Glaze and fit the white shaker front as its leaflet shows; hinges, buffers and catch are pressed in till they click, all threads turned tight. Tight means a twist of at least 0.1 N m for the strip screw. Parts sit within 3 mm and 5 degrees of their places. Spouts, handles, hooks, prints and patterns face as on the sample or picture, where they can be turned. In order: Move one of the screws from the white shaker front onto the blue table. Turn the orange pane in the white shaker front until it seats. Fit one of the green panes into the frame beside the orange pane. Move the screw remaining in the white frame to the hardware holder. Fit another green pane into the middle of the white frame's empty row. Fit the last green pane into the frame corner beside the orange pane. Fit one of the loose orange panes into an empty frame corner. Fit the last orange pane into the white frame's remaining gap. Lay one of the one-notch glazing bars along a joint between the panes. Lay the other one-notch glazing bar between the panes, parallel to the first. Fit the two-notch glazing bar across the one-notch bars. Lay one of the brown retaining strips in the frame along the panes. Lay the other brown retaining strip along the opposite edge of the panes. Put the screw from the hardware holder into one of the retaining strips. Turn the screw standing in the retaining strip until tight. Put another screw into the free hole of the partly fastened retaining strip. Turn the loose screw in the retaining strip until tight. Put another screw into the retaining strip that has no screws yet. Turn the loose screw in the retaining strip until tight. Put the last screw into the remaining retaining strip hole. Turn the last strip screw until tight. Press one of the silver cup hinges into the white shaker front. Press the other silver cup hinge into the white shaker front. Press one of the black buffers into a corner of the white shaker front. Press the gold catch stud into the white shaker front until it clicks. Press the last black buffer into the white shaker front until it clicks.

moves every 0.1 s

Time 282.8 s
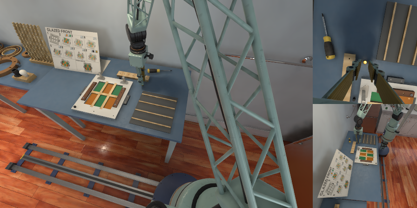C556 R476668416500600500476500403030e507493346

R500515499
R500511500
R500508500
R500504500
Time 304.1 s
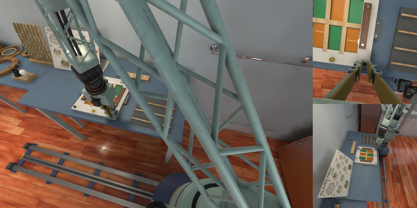C556 R435670348500600500597500476018e474481310

hold
R500500500500500500493
hold
hold
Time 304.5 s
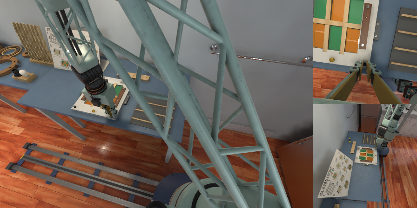C556 R435670348500600500597500476013e475481310

hold
hold
hold
R500499499
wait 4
R500499500500500500540
R500499500500500500540
R500499500499500500540
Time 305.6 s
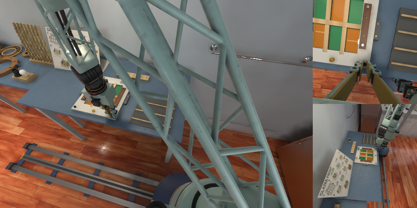C556 R435670348500600501597500476013e474481310

R500499500499500500540
R500499500500500500537
hold
hold
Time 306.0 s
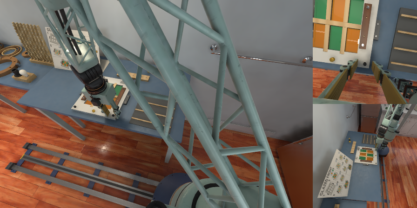C556 R435670348500600500597500476060e475481310

hold
R500495500
R500484500
R499469502
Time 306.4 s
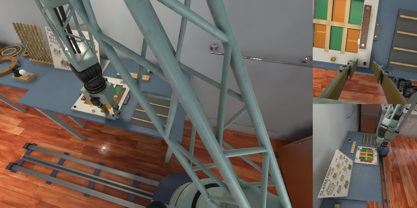C556 R435668348500600500597500476060e476479308

R496456507
R491450517
R484450530
R479455537
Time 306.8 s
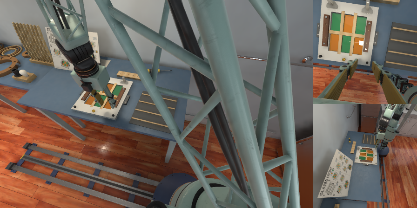C556 R432649353500600501597500476060e484470302

R478459537
R482466531
R488476523
R493486514
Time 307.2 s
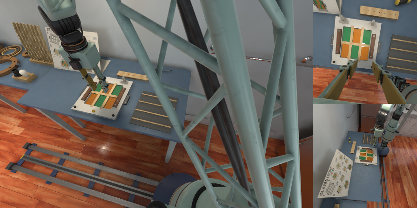C556 R423631368501600500597499476060e486471304

hold
hold
R499501500
hold
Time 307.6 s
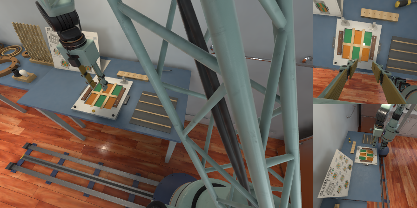C556 R423630370500600500597500476060e486470304

hold
hold
hold
hold
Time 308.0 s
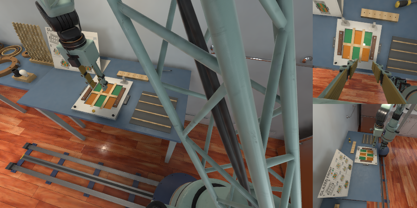C556 R423630370500600500597500476060e486470304

hold
hold
hold
hold
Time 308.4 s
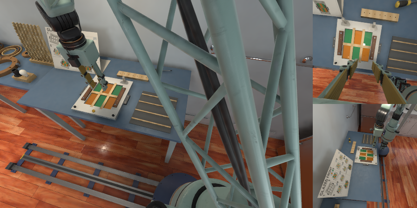C556 R423630370500600500597500476060e486470304

done
